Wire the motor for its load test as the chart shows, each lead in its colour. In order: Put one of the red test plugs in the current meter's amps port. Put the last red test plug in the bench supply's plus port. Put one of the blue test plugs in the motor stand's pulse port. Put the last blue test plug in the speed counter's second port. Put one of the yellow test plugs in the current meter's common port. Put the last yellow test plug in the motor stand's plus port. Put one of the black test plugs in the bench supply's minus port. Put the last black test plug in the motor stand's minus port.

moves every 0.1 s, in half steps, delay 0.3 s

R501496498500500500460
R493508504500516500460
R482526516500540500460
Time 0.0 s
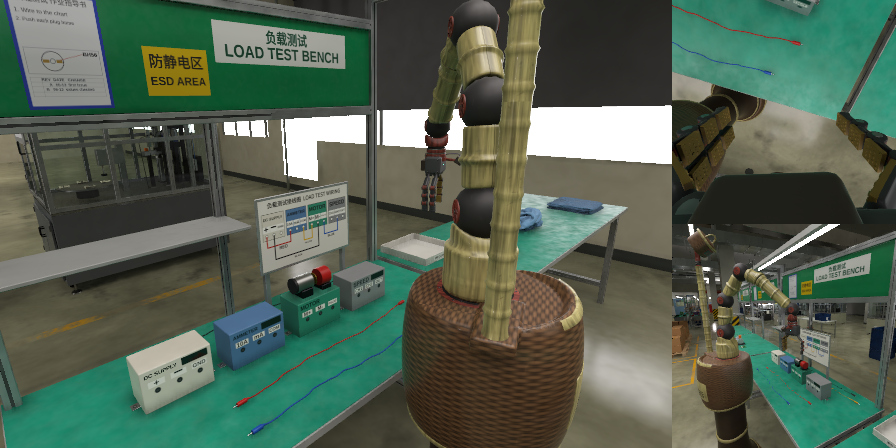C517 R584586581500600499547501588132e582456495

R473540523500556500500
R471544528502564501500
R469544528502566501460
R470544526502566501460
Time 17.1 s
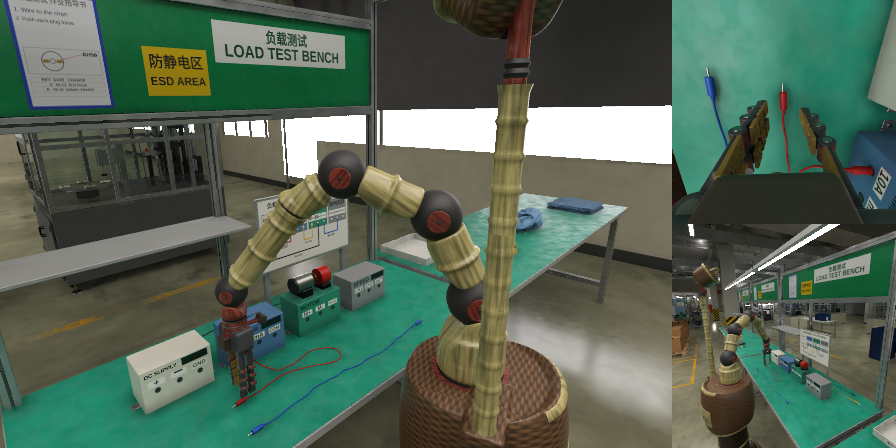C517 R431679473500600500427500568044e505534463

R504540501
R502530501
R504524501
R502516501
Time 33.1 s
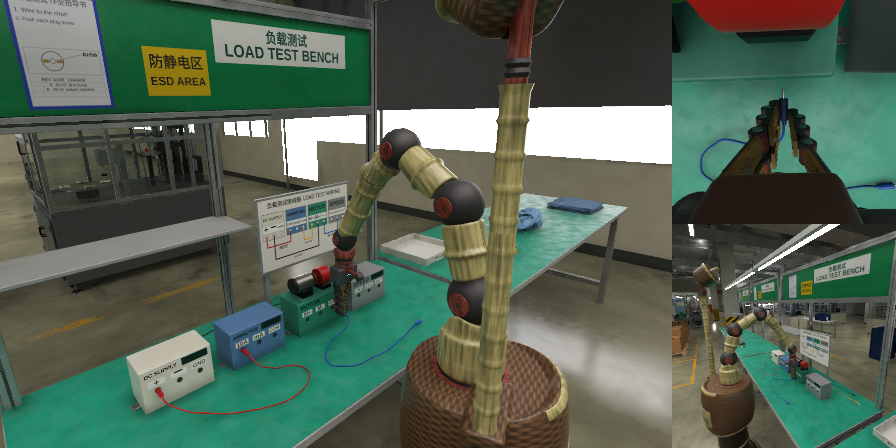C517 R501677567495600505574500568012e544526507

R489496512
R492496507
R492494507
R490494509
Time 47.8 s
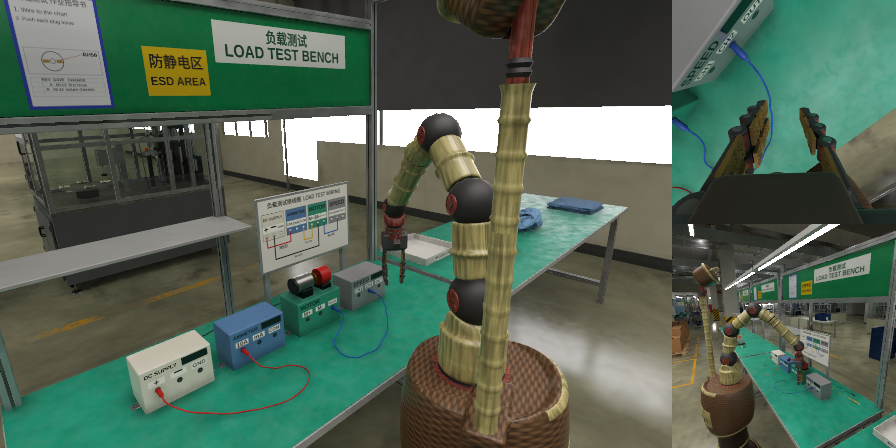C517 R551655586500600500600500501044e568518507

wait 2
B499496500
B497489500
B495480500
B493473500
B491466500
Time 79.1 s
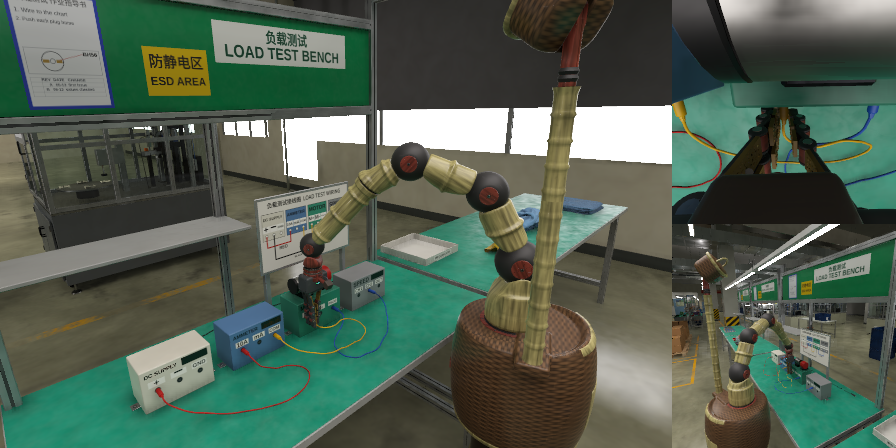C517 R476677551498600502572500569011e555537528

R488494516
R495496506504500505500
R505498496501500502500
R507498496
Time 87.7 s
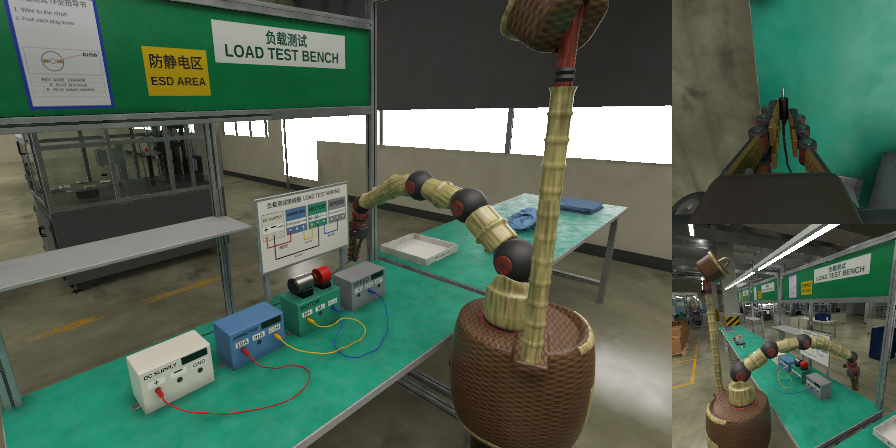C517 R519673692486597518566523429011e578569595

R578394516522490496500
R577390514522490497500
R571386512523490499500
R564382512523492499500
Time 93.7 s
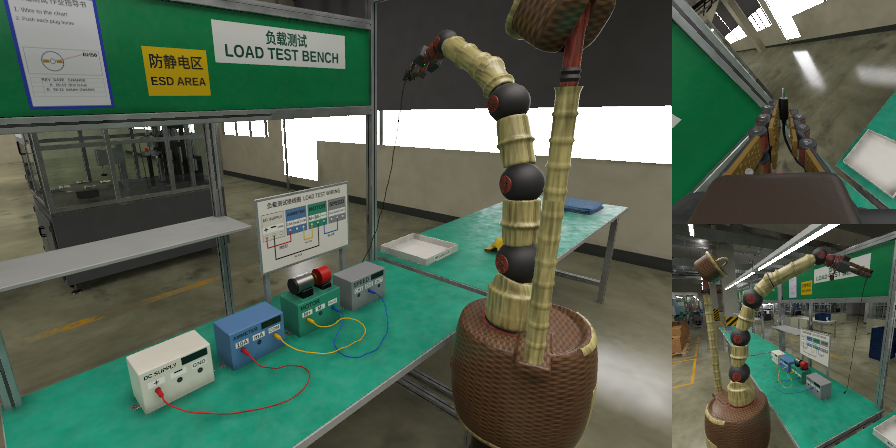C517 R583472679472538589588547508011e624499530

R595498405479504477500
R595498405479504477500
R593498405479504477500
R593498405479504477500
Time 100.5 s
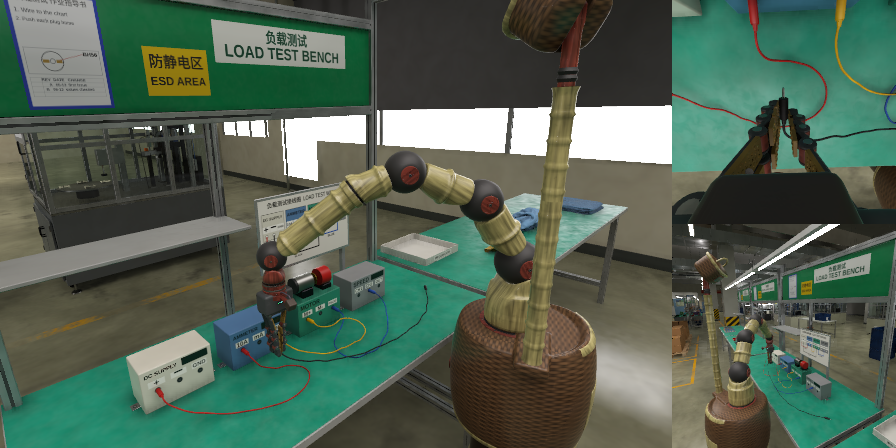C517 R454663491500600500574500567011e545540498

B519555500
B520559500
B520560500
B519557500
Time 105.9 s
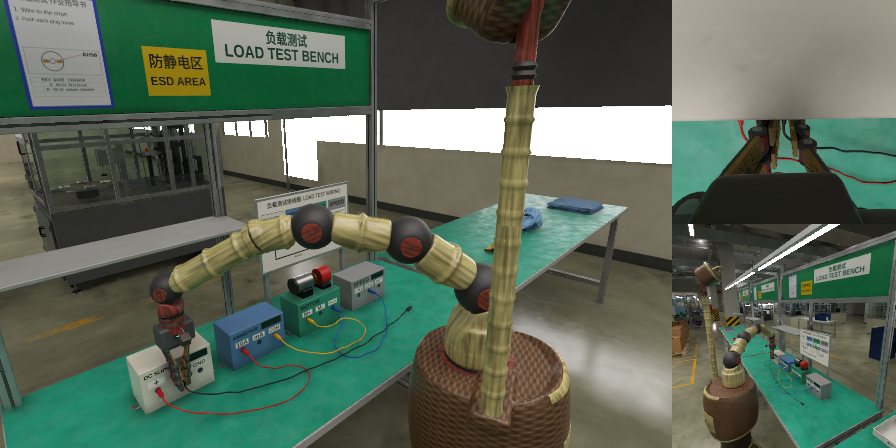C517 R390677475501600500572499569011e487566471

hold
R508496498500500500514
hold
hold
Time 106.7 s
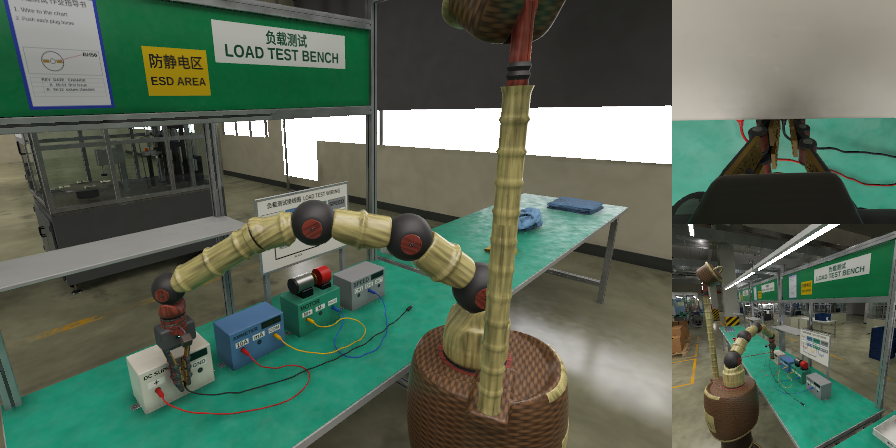C517 R390677475500600500572500569014e488564470

hold
R503494503500500500518
R514470498500502500500
R529446498500504500500
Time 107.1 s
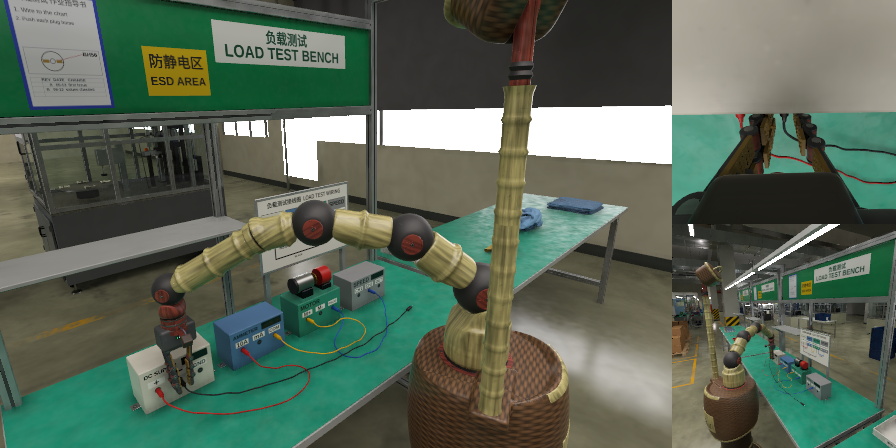C517 R391677474500600500572500569026e488564470

R564442510501514502500
R600460528500524500500
R617478550500528500500
R614490566500528500500
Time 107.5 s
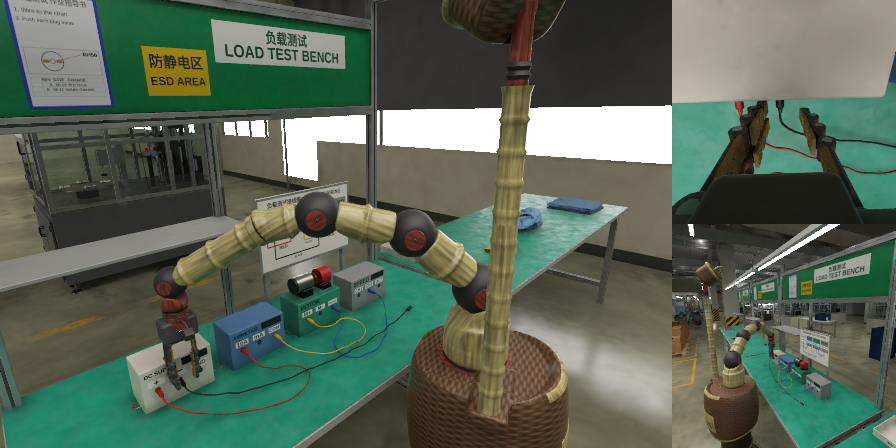C517 R394671474500600501574500568044e491558470

R612500573499526498500
R610500573499526498500
R610498573501528498500
R612496575501528498500
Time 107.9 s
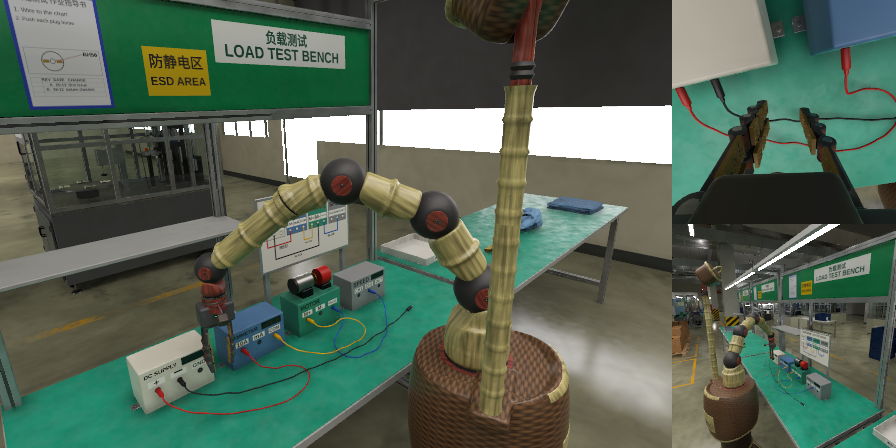C517 R418667485499600501586501551044e506540474

R612498575501528498500
R610498575502528499500
R610498575502528499500
R610496573501528498500
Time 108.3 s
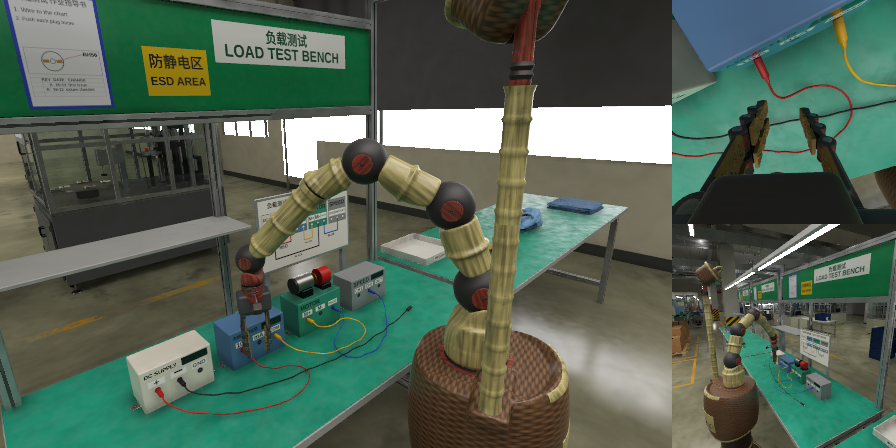C517 R441667501499600501594501533044e519530481

R610498573501528498500
R610498575501528498500
R610498575501528498500
R610496575502528499500
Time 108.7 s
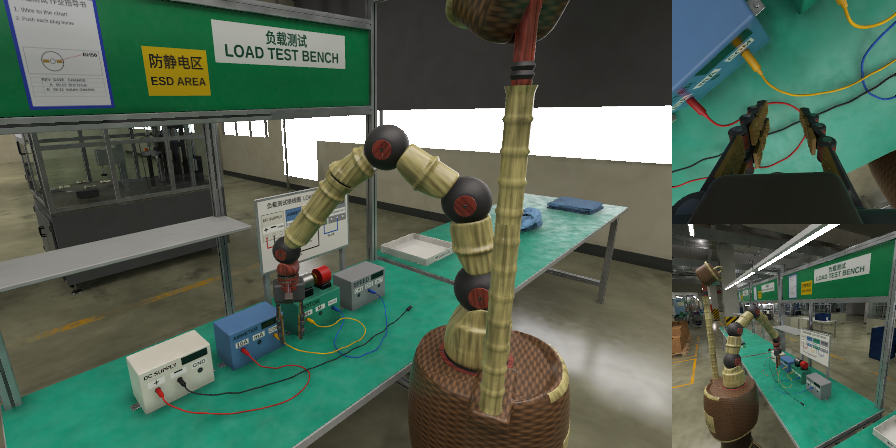C517 R467667518499600502599501510044e536522489

R610498575502528499500
R610498575501528498500
R608498576501528498500
R608498576501528498500
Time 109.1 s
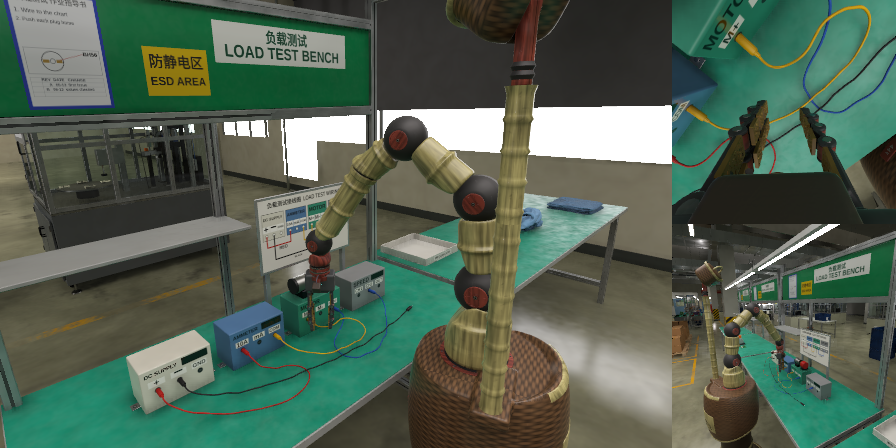C517 R487667532499600502600501492044e545518493

R610498575501528498500
R610496575503528497500
R610496575503528497500
R610498573501528498500
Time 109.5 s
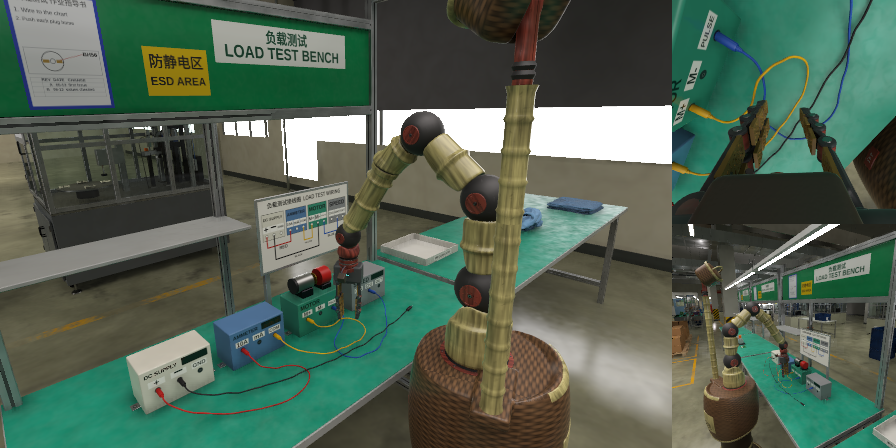C517 R510667548500600502596501472044e556516498

R610498573501528498500
R608498576503528497500
R608502576503528497500
R607510572501526498500
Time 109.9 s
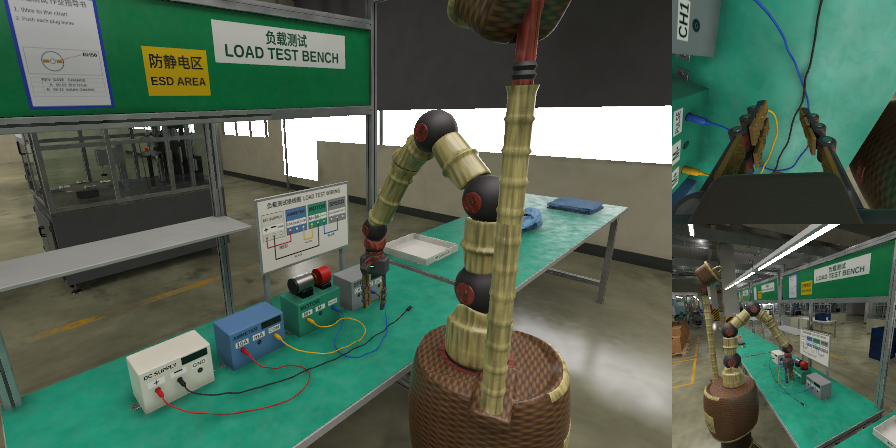C517 R536667565500600502587501450044e567516506

R597520565501518498500
R581528555
R558526539503502495500
R537520524
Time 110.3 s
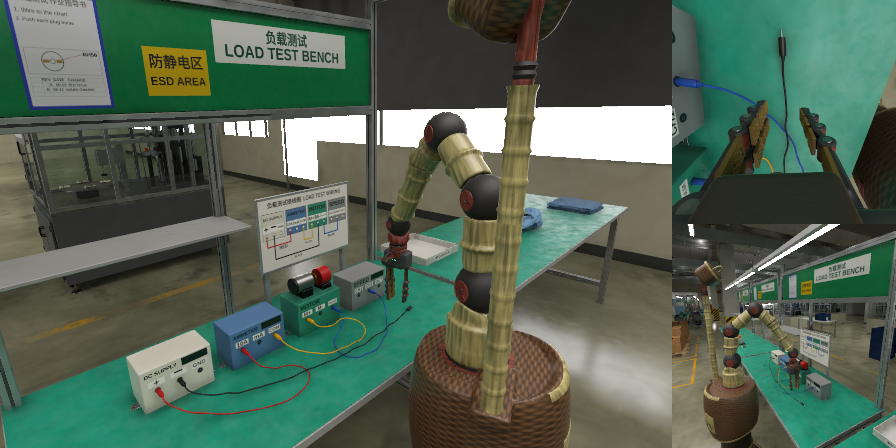C517 R558670580501600502577500436044e575519515

R518510511
R507502504
hold
hold
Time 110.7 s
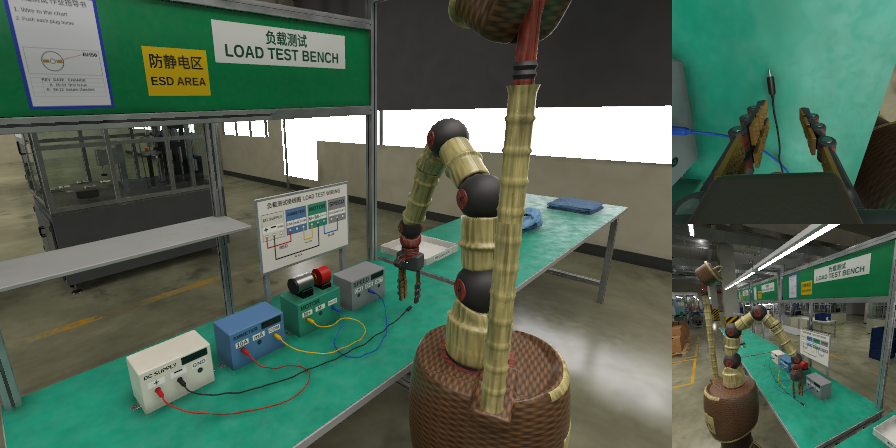C517 R567675586502600502576499435044e578522521

hold
hold
R499496498
R497496497
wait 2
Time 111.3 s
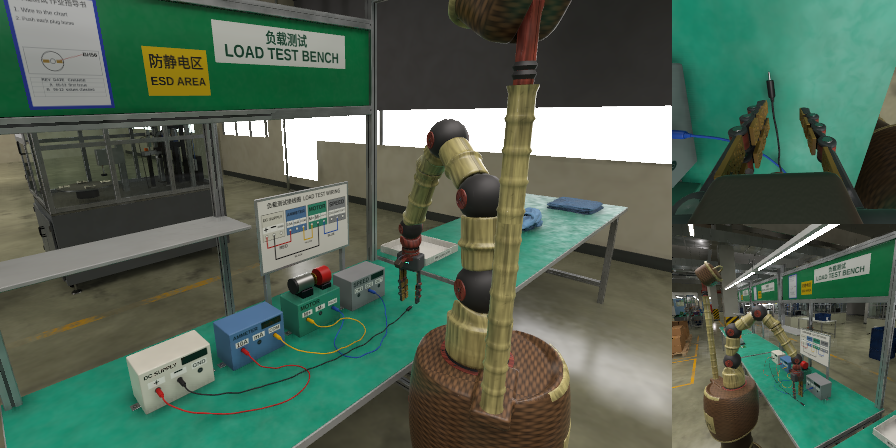C517 R567675586503600503576499435044e578522521

hold
R500518513501496502482
R498538528501492502500
R498548530500492500500
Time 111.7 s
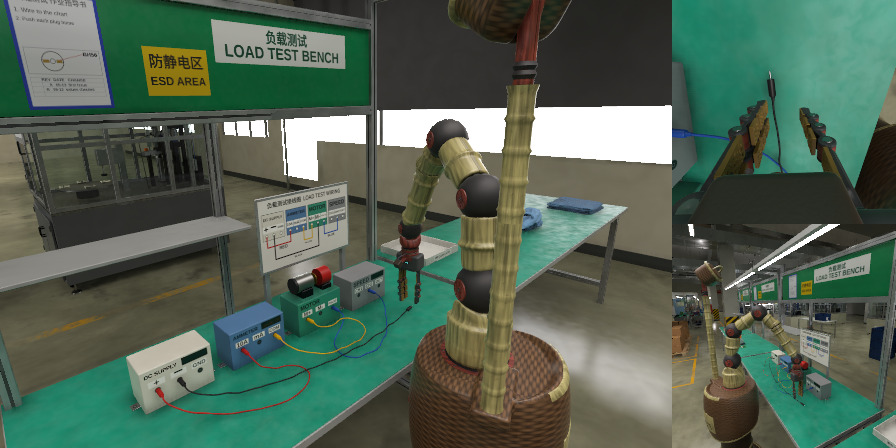C517 R567675586503600503576499435044e577522521

R499540525500494500500
R500534513
R501528502
R502524499
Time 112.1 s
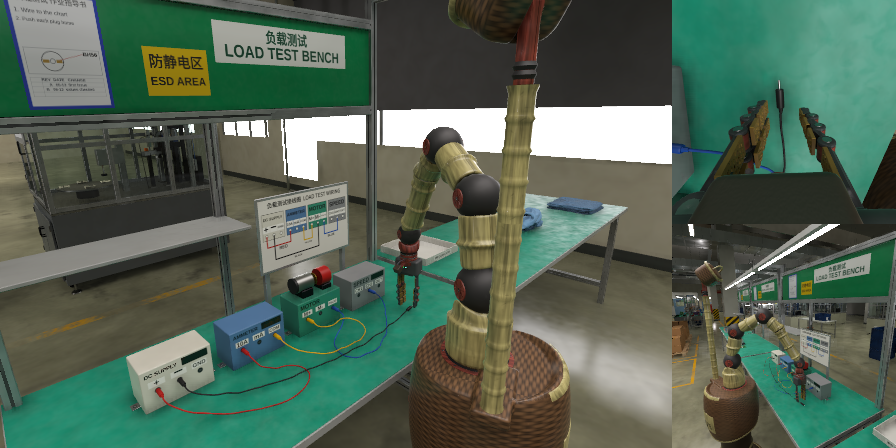C517 R566685592502600502579499439037e576529530

R501522498
R501512498
R501508498500500500490
R501508498500500500490
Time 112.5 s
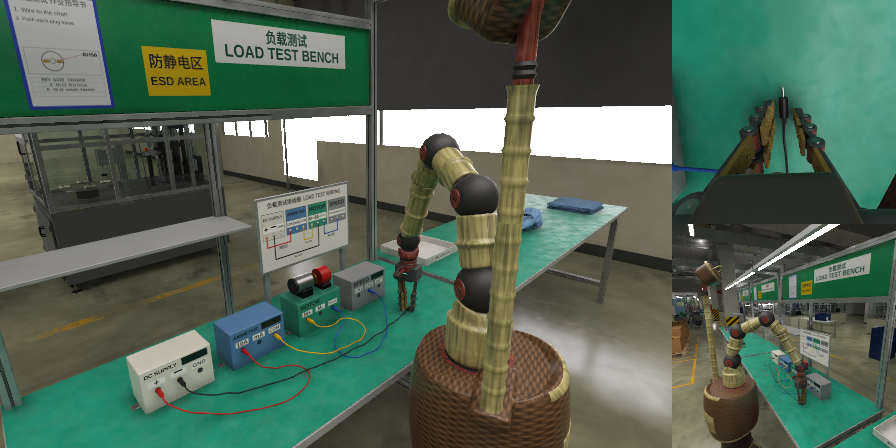C517 R566690593502600502580500439026e576533534

R501508498501500498490
hold
hold
R503506495500500500490
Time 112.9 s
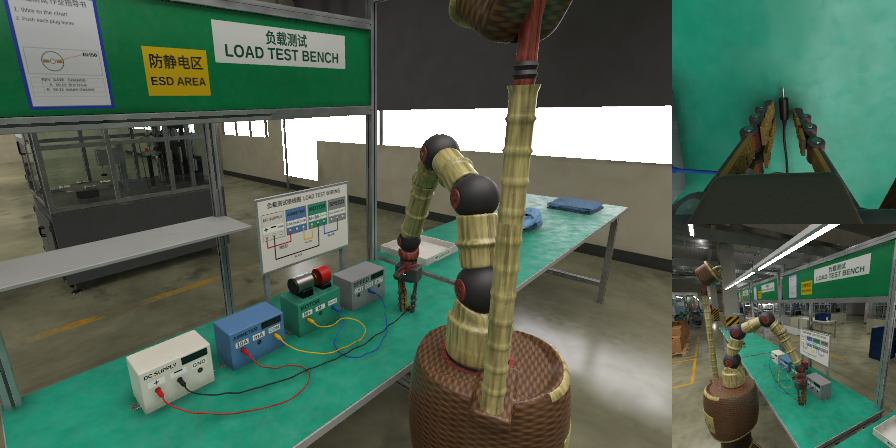C517 R566690593502600502580500439025e576533534

R506506492499500498483
hold
hold
hold
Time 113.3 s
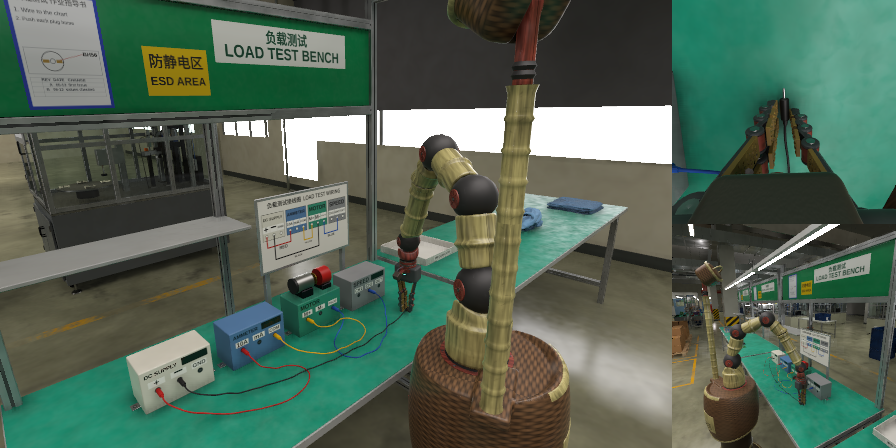C517 R565690594501600503579501439016e576533534

hold
hold
hold
hold
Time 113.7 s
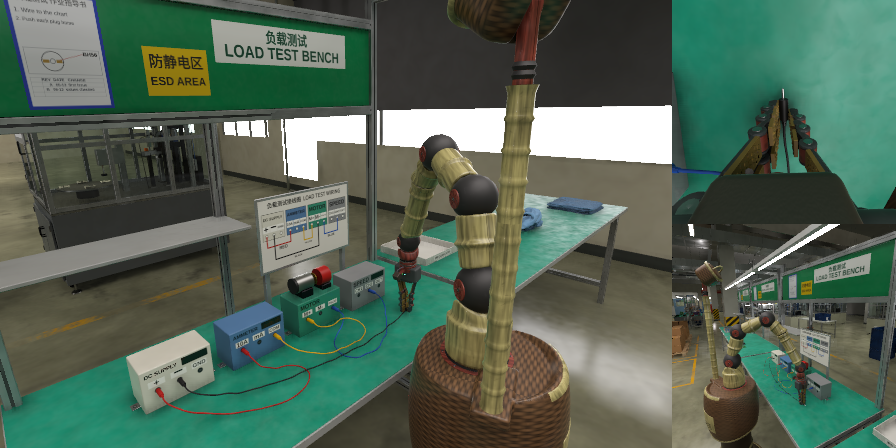C517 R565690594501600503579501439012e576533534

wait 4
R498476488499494498500
R488444481499484498500
R460414472501466498500
R434408455499448498500
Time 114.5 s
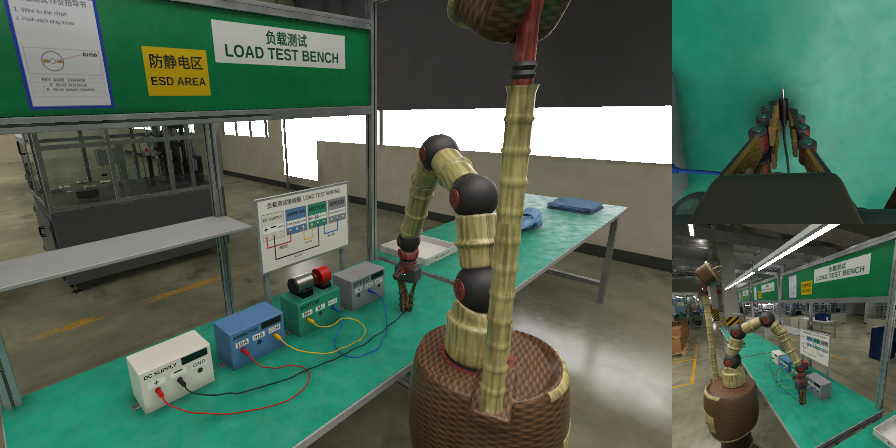C517 R566690593501600503580501439011e576533534

R410424444500438500500
R397448437498436501500
R391474430496438501500
R389488429496440501500
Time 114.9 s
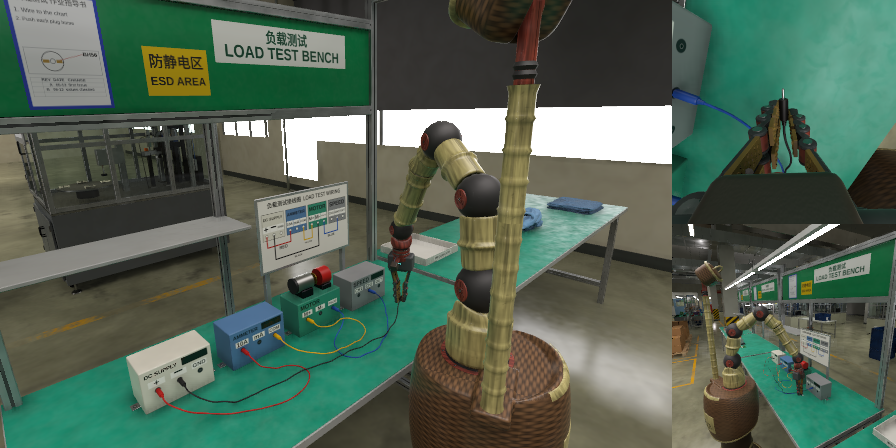C517 R553672585502600505595500470011e572521518

R386496428499442502500
R386498428499442502500
R386504426499440502500
R389510429499440502500
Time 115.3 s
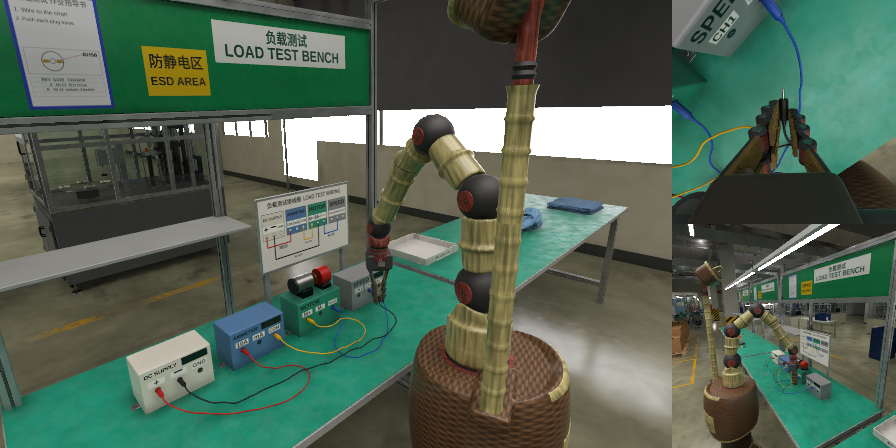C517 R533669573501600504600499509011e566518512

R396516437499442502500
R406520451499448502500
R424522477499464502500
R440520503499480502500
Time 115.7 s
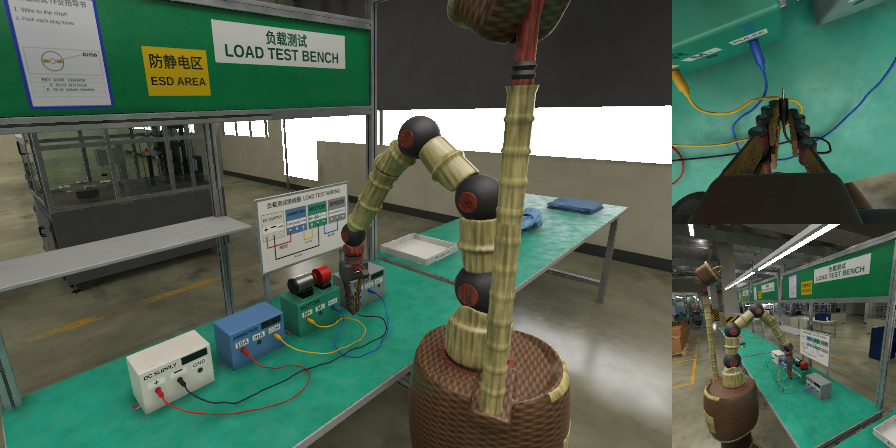C517 R506671556499600504584499554011e552520505

R458516519
R471512523
R486506515
hold
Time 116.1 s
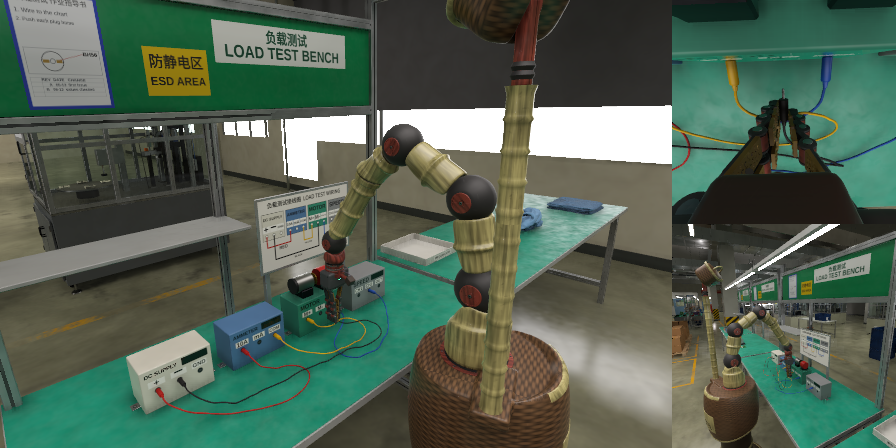C517 R493676555498600503573499568011e545524507

R502496499
hold
hold
hold
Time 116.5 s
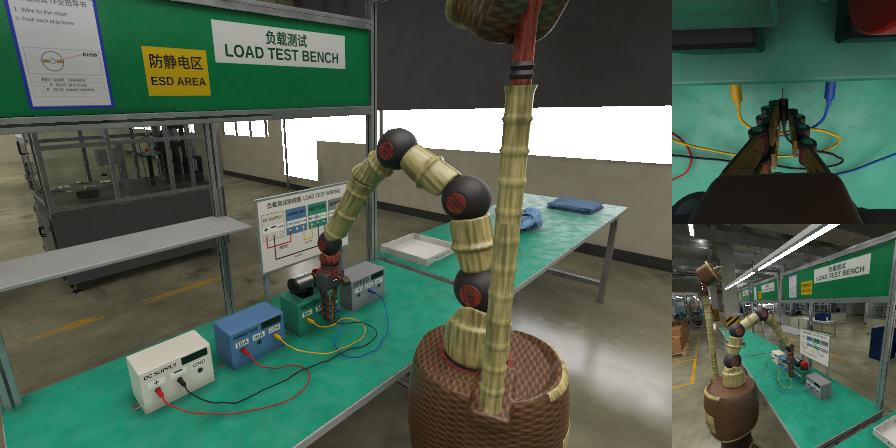C517 R491677557497600503573500568011e542526509

R495498506500498500500
R488496510
R487496512
R491496511
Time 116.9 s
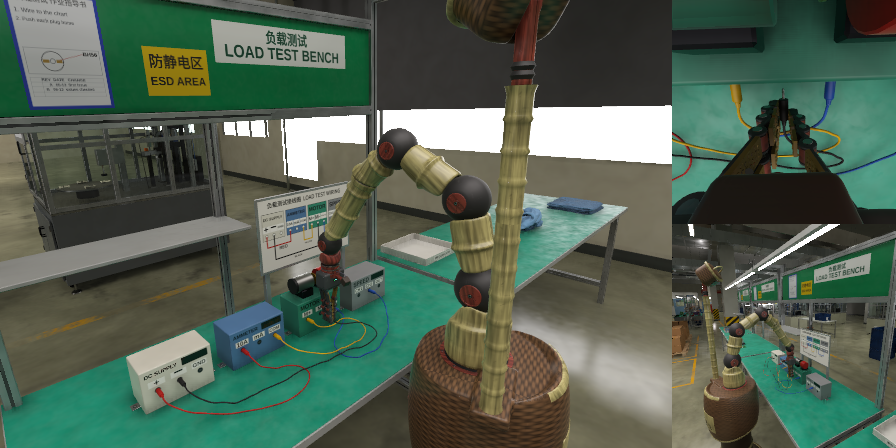C517 R490677557498600503573500568011e542526510

R492496509
R492494509
R488492514502498501500
R482492518503498503500
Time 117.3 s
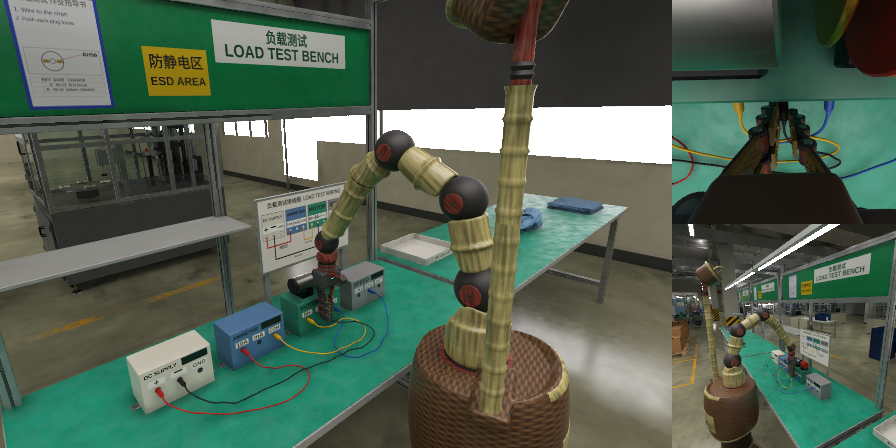C517 R488677560498600502573500569011e541528511

R481490520503500503500
R479488521504500505500
R482492518
R484496515
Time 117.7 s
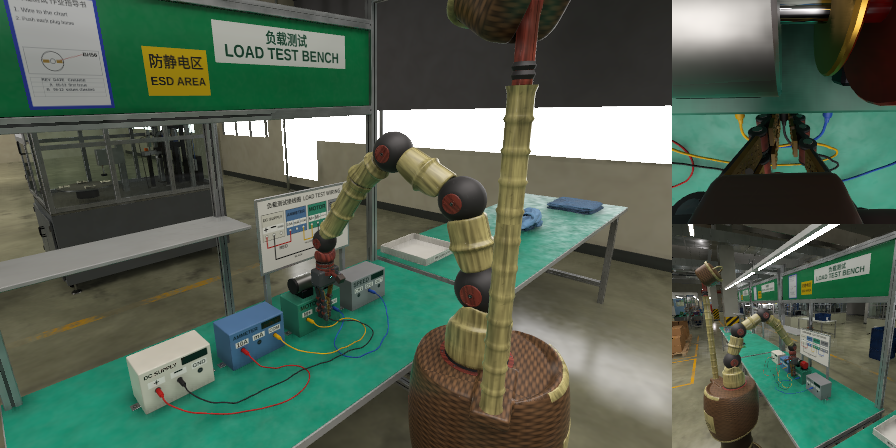C517 R486677562498600502572500569011e539529513

R493496506503500503500
R501498498502500501500
R503498495
hold
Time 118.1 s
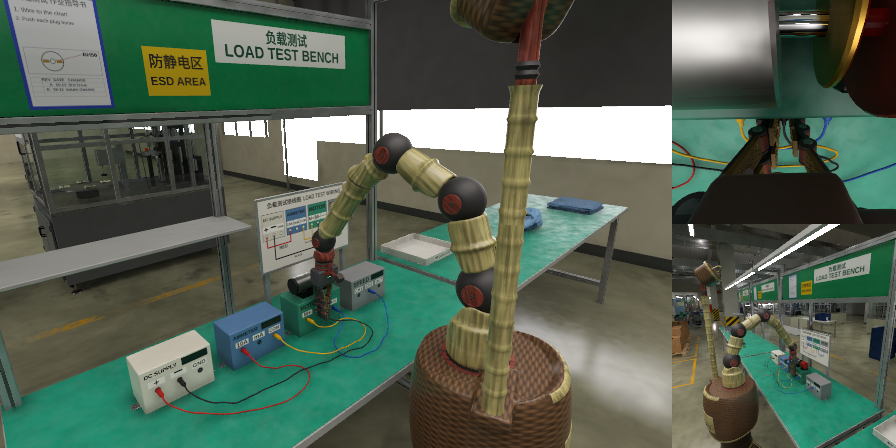C517 R486677563498600502572500569011e539530513

hold
R503498497498500501514
hold
hold
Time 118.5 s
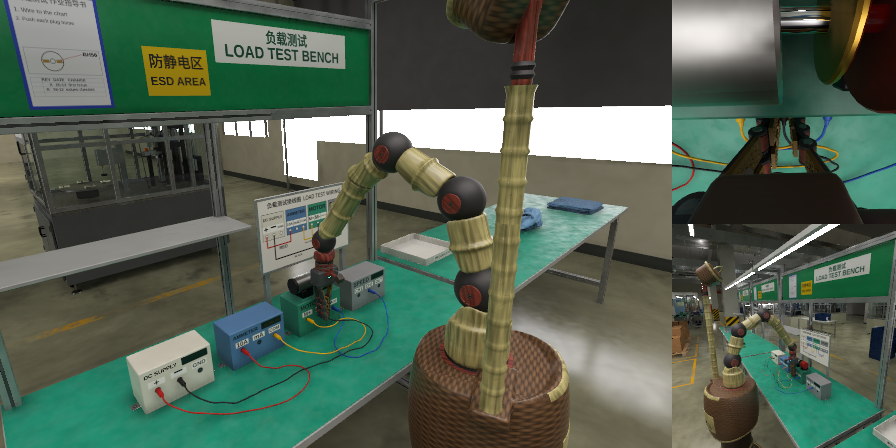C517 R486677563498600503572500569011e539529512

hold
hold
R501496498
hold
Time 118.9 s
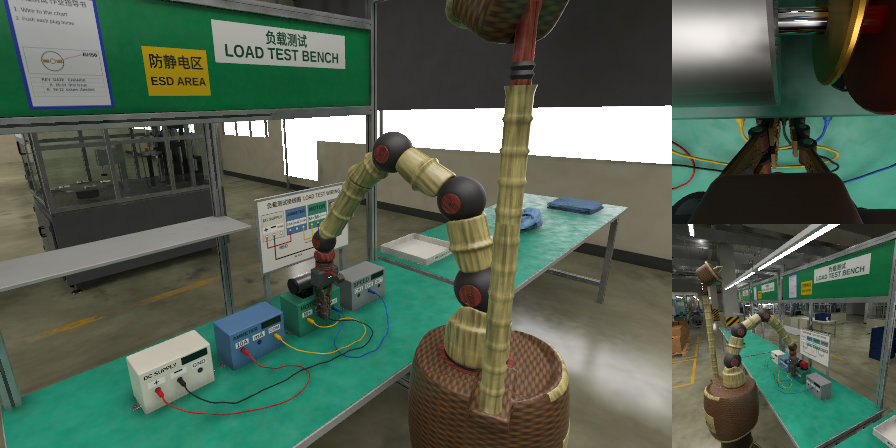C517 R486677562498600502572500569013e540529512

hold
R505482496500500500540
R511454488500500500540
R524426474502500501540
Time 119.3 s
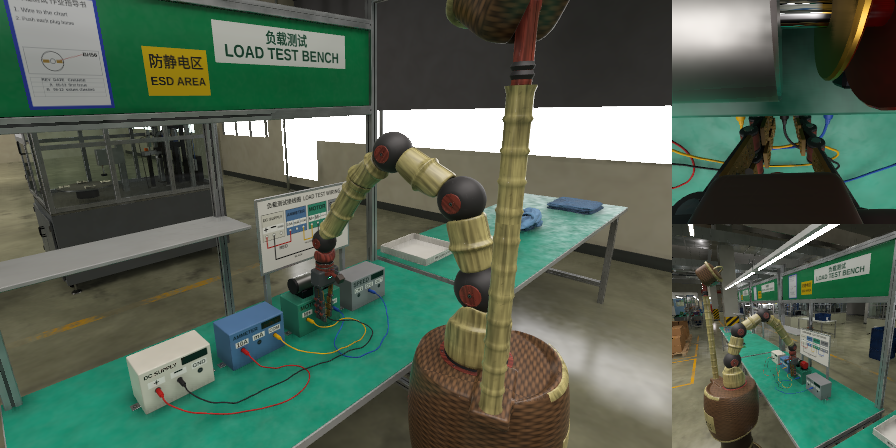C517 R486677562498600502572500569026e540529512

R541408456502500499540
R552400443500500500536
R556400437
R556400437
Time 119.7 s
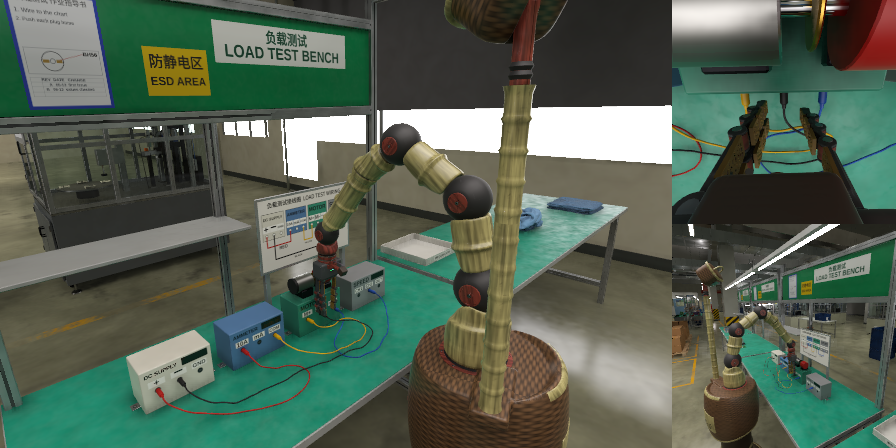C517 R491664557497600503573500569053e548520504

R557400439
R554406442
R547418448
R536434460
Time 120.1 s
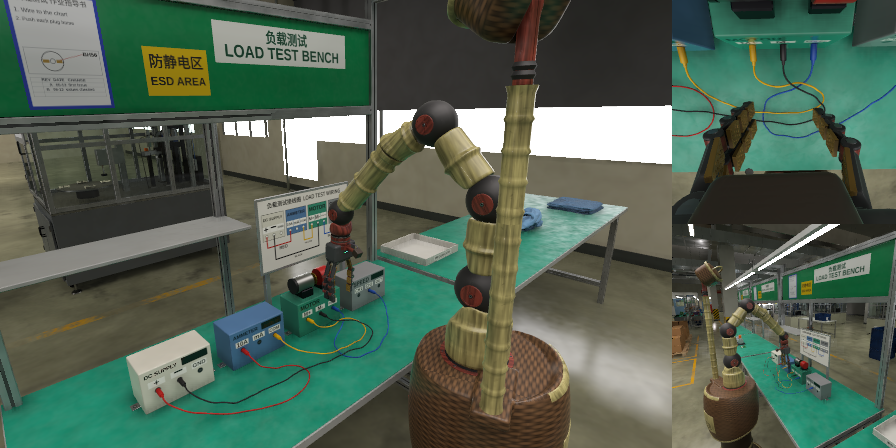C517 R501645546496600504572500569080e562510491

R527454473
R516472485
hold
R504496499
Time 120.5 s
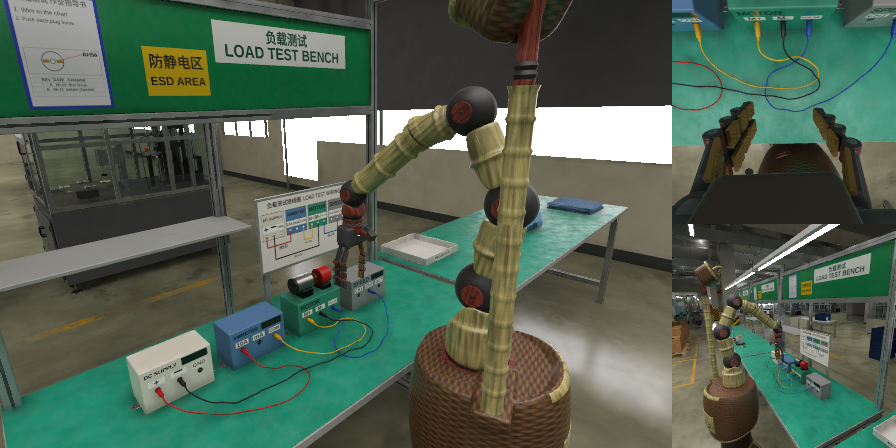C517 R510630536497600504572500569080e578503476

hold
hold
hold
R502496501
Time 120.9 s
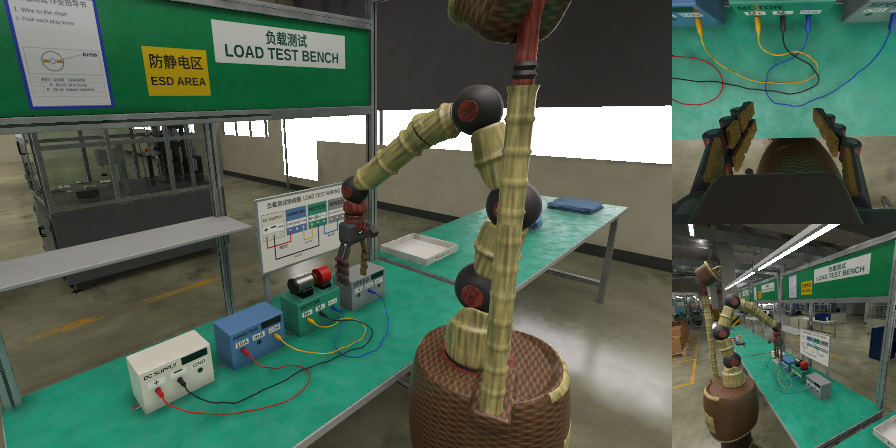C517 R511628535497600503572500569080e580503474

R502496501
hold
hold
hold
hold
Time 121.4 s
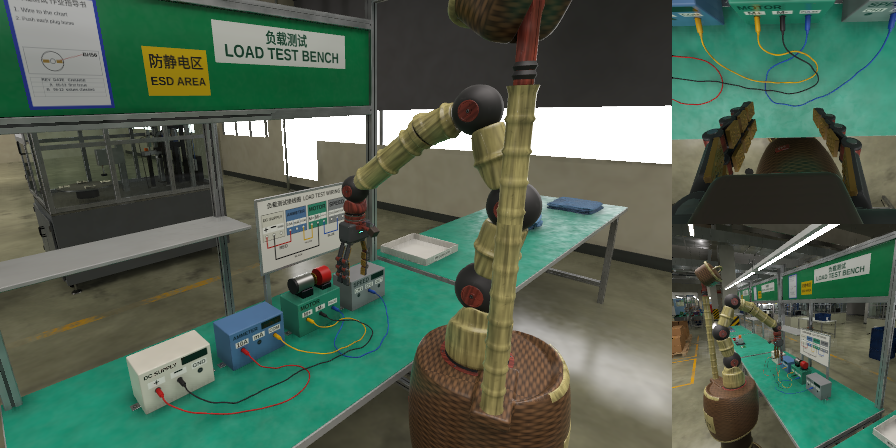C517 R511627535497600503572500569080e581503474

hold
hold
hold
hold
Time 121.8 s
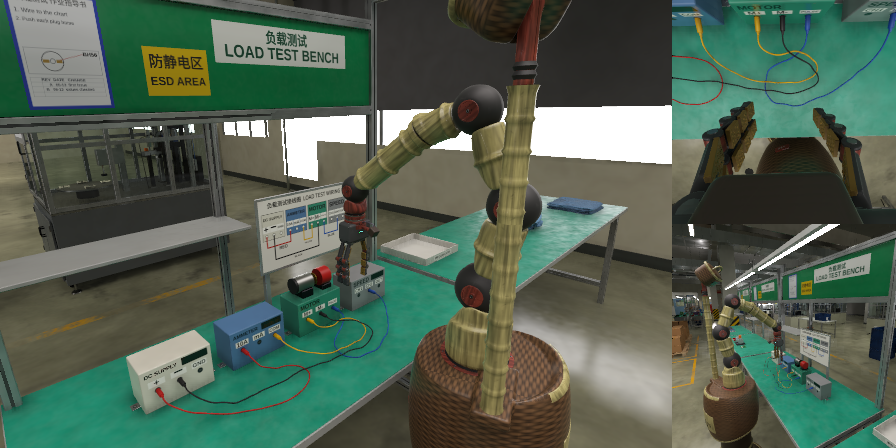C517 R511627535497600503572500569080e581503474

hold
hold
hold
hold
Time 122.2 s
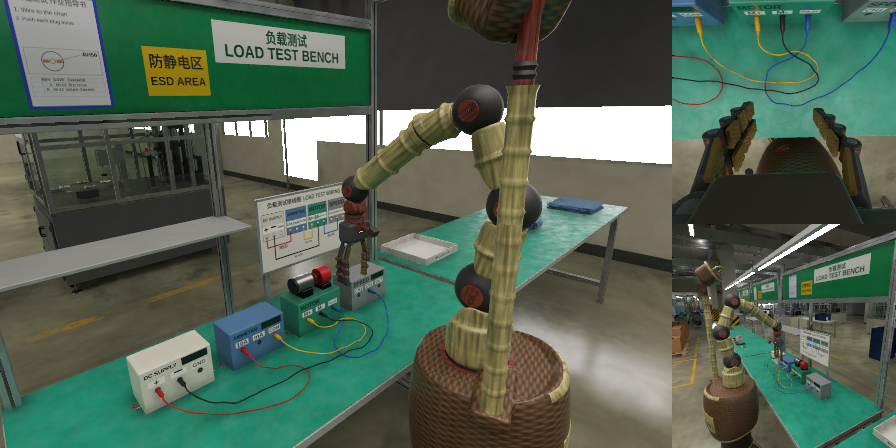C517 R511627535497600503572500569080e581503474

done
